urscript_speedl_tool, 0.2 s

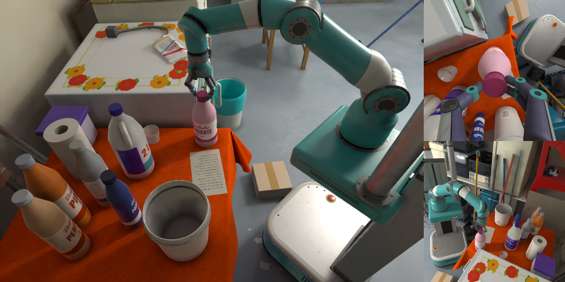R -59 545 694, 1 100 -1, 95 -1 -31, 30, tips 0 -23 121, 10 22 122, -10 22 122. Camera 1462, -4 74 67, 100 5 0

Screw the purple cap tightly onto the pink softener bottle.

speedl(in_tool([-0.001, -0.002, 0.000, 0.00, 0.00, 0.00]), a=5)
rq_move(173)
set_thumb([0.000, -0.018, 0.001])
set_index([0.000, 0.013, 0.005])
set_middle([0.000, 0.018, 0.005])
